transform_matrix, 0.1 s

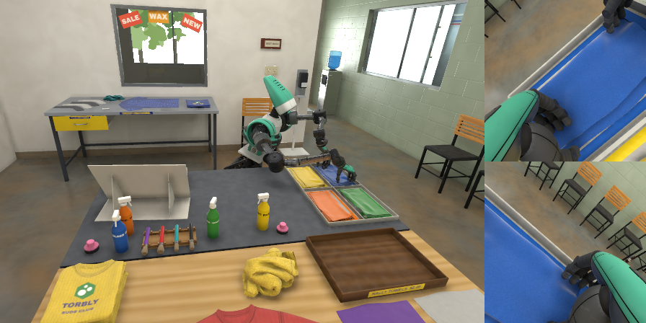R 656 -220 27, 3 10 -99, 68 73 9, 63, tips 15 7 124, 21 85 126, 4 85 126, -13 86 122, -27 87 110. L 494 -106 32, -24 -27 -93, -83 -45 34, 29, tips 15 -25 124, 21 -69 126, 4 -69 125, -12 -70 121, -27 -71 109. Base. Camera 749 -1860 806, -39 82 -41, 90 44 4
right matrix: -0.731 0.682 0.030 0.656 0.681 0.726 0.100 -0.220 0.046 0.094 -0.995 0.027; gripper: 0.063; thumb: 0.015 0.007 0.124; index: 0.021 0.085 0.126; middle: 0.004 0.085 0.126; ring: -0.013 0.086 0.122; little: -0.027 0.087 0.110
left matrix: 0.507 -0.828 -0.239 0.494 -0.854 -0.447 -0.267 -0.106 0.114 0.339 -0.934 0.032; gripper: 0.029; thumb: 0.015 -0.025 0.124; index: 0.021 -0.069 0.126; middle: 0.004 -0.069 0.125; ring: -0.012 -0.070 0.121; little: -0.027 -0.071 0.109
base: 0.000 0.000 0.000

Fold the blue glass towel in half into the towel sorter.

right matrix: -0.731 0.682 0.021 0.654 0.681 0.726 0.100 -0.221 0.053 0.088 -0.995 0.023; gripper: 0.069; thumb: 0.016 0.002 0.124; middle: 0.004 0.086 0.126; ring: -0.013 0.087 0.122; little: -0.027 0.089 0.110
left matrix: 0.508 -0.827 -0.241 0.494 -0.854 -0.447 -0.267 -0.106 0.114 0.341 -0.933 0.031; gripper: 0.031; index: 0.021 -0.070 0.125; middle: 0.003 -0.071 0.126; ring: -0.012 -0.070 0.122; little: -0.027 -0.072 0.109
